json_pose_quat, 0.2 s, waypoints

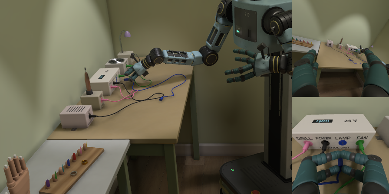R 638 -376 847, 75 -40 -53, -47 -88 0, 0, tips 19 -4 110, 19 6 111, -19 10 109, -19 -9 109. L 385 367 1071, 71 -70 -7, -65 -69 32, 112, tips 19 66 131, 19 -66 131, -19 -66 131, -19 66 131. Base. Camera 1049 1565 1528, -24 -90 -38, -95 30 -11
{"right": {"position": [0.638, -0.376, 0.847], "rotation": [0.117, 0.848, -0.214, 0.471], "gripper": 0.000, "thumb": [0.019, -0.004, 0.110], "index": [0.019, 0.006, 0.111], "middle": [-0.019, 0.010, 0.109], "ring": [-0.019, -0.009, 0.109]}, "left": {"position": [0.385, 0.367, 1.071], "rotation": [0.358, 0.713, -0.164, 0.580], "gripper": 0.112, "thumb": [0.019, 0.066, 0.131], "index": [0.019, -0.066, 0.131], "middle": [-0.019, -0.066, 0.131], "ring": [-0.019, 0.066, 0.131]}, "base": [0.000, 0.000, 0.000]}

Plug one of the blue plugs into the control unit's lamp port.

{"right": {"position": [0.647, -0.388, 0.848], "rotation": [0.117, 0.848, -0.212, 0.471], "thumb": [0.019, 0.001, 0.106], "index": [0.019, -0.002, 0.104], "middle": [-0.019, 0.004, 0.105], "ring": [-0.019, -0.004, 0.105]}, "left": {"position": [0.386, 0.367, 1.070]}}
